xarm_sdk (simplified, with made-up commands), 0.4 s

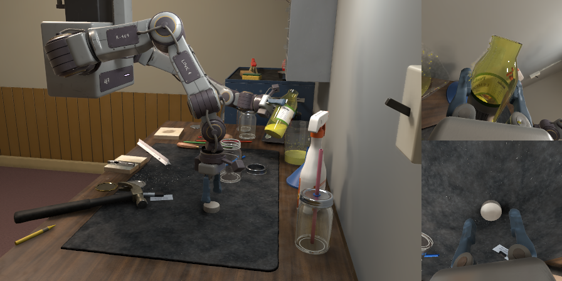R 417 -214 55, 0 0 -100, -26 -96 0, 59. L 610 165 219, 82 -57 0, -45 -65 61, 67. Base. Camera 570 -1164 483, -16 95 -28, 99 17 1
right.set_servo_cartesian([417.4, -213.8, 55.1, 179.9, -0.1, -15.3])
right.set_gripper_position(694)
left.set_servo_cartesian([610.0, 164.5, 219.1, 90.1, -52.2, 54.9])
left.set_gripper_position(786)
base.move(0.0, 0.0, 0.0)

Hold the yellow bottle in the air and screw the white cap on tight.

right.set_servo_cartesian([416.9, -211.8, 21.9, 179.8, 0.0, -15.3])
right.set_gripper_position(688)
left.set_servo_cartesian([599.6, 150.4, 239.0, 89.5, -70.3, 55.0])
left.set_gripper_position(681)
base.move(-0.1, 0.2, 0.0)
